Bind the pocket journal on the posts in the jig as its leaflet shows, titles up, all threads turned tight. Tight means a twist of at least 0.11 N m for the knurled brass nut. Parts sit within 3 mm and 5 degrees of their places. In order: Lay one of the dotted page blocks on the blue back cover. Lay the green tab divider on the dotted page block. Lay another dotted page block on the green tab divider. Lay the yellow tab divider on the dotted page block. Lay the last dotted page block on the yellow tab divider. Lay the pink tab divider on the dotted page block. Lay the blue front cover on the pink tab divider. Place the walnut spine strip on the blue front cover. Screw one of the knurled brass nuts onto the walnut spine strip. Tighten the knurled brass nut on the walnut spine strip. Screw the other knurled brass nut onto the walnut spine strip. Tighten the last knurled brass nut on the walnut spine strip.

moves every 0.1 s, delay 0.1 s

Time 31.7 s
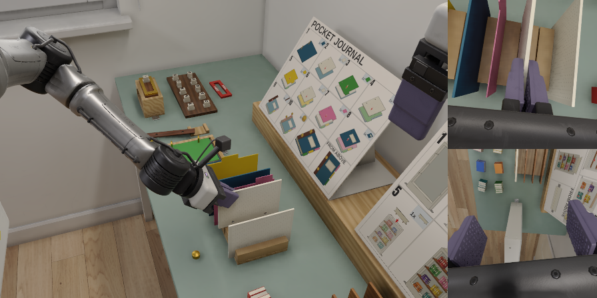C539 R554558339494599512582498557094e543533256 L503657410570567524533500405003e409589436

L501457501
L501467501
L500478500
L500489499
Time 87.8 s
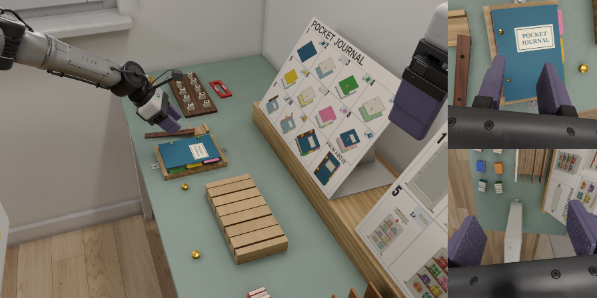C539 R554558339494599512582498557094e543533256 L467664483562579503504500400039e391580436

B499528500
B498543500
B498550500
L500498502 B499548500
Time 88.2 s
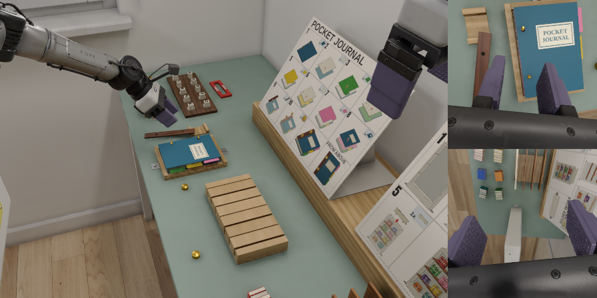C539 R549558354494599512582498557094e538533270 L462664497562579503505500400039e386580450

B499538500
B499522500
hold
hold
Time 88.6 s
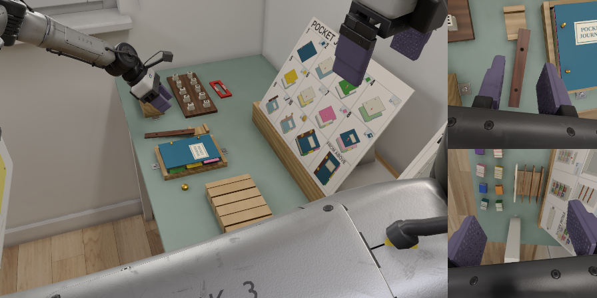C539 R545558364494599512582498557094e535533280 L459664508562579503504500400039e382580460

hold
hold
hold
hold
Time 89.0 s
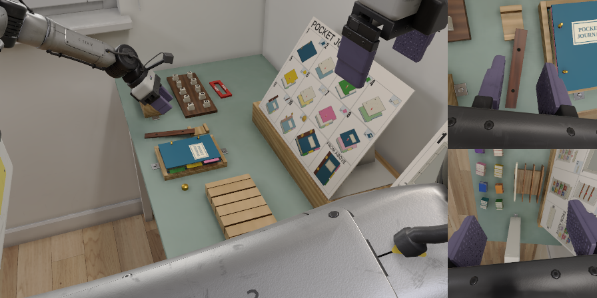C539 R546558363494599512582498557094e535533279 L459664507562579503504500400039e382580460

L501501499
L504507497
L508515495
L507525496
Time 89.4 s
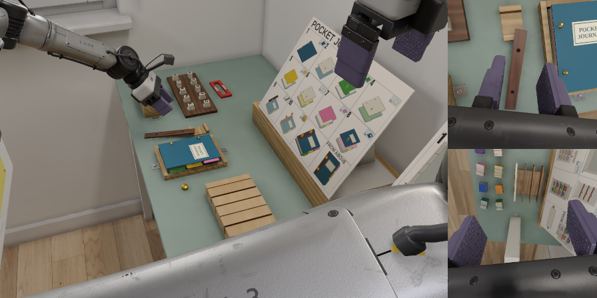C539 R546558363494599512582498557094e535533280 L461667506562579503504500400039e383583459

L502531499
L495528502
L492519504
L493508505
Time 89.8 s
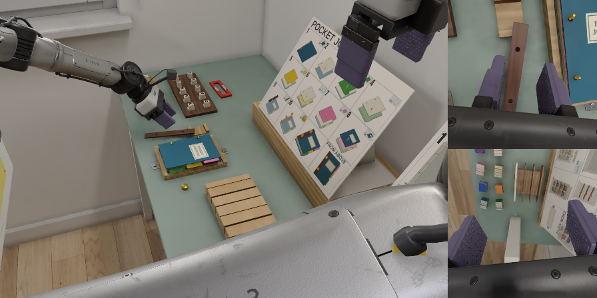C539 R546558363494599512582498557094e535533280 L460677506562579503504500400039e386592456

hold
hold
L500500500
L501501500
L504506500
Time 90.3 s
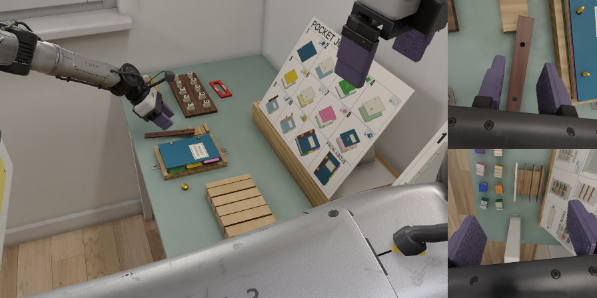C539 R546558363494599512582498557094e535533280 L459678507562579503504500400039e386595455

L507512500
L508516500
L506517500
L504515501
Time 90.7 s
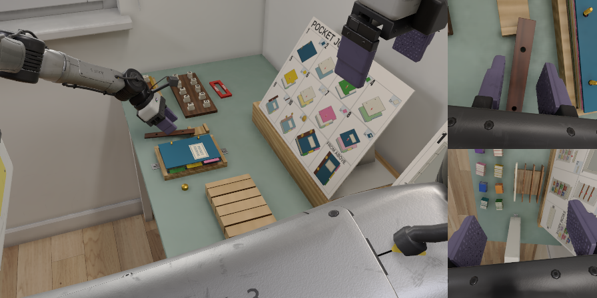C539 R546558363494599512582498557094e535533280 L462684507562579503504500400039e391601453

L502511501
L500506500
hold
hold
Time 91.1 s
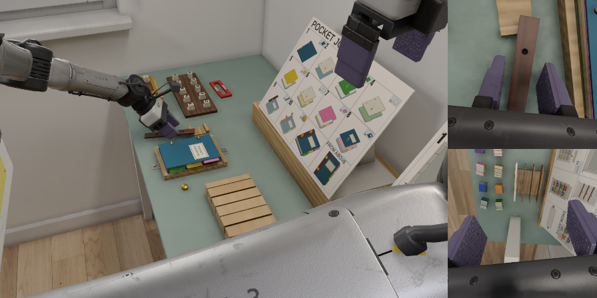C539 R546558363494599512582498557094e535533280 L462687507562579503504500400039e394603452

L500500500499500500461
hold
hold
hold
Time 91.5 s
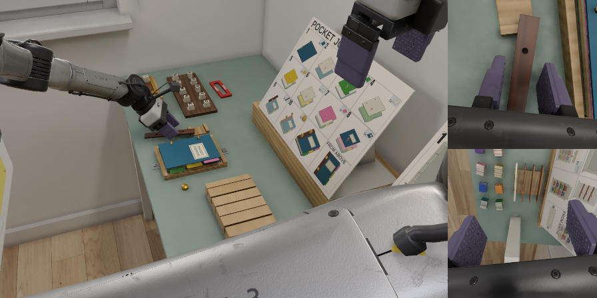C539 R546558363494599512582498557094e535533280 L462687507562579502504499400032e394604452

hold
hold
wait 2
L500492500
L501482500
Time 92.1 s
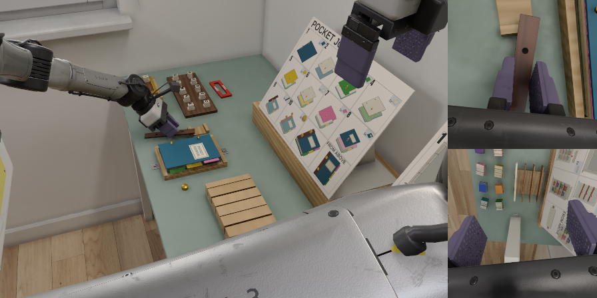C539 R546558363494599512582498557094e535533280 L462687507562579502504499400021e393603452

L502470498501498501500
L506466493500496502500
L513476484499493503500
L519490478499490503500
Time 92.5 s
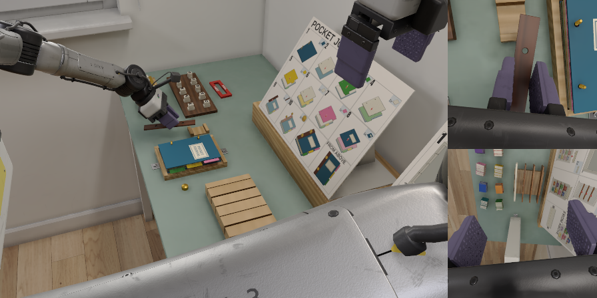C539 R546558363494599512582498557094e535533280 L464675505560580505509500400021e388589458

L521499474499488503500
L517500478499489503500
L514499482499491502500
L513500483499492502500e505499501
